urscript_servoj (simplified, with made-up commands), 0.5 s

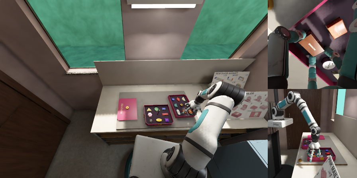R joints 29 58 83 -3 41 -41, 574 -296 55, -6 -1 -100, 97 25 -6, 55, tips 0 -36 147, 103 -33 137, 21 30 147, -21 28 147, -108 -35 134. Torso joints 738. Base. Camera 20 200 921, 64 13 -76, 20 -98 0
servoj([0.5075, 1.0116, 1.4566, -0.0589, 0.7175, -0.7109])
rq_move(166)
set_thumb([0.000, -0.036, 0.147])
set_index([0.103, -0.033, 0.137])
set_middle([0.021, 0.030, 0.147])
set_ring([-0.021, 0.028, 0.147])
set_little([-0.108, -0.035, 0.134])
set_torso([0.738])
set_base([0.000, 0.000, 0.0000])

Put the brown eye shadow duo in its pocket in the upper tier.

servoj([0.5083, 1.0122, 1.4568, -0.0590, 0.7170, -0.7117])
rq_move(160)
set_thumb([0.000, -0.038, 0.147])
set_middle([0.023, 0.031, 0.147])
set_ring([-0.022, 0.029, 0.147])
set_little([-0.109, -0.035, 0.133])
set_base([0.000, 0.000, 0.0001])
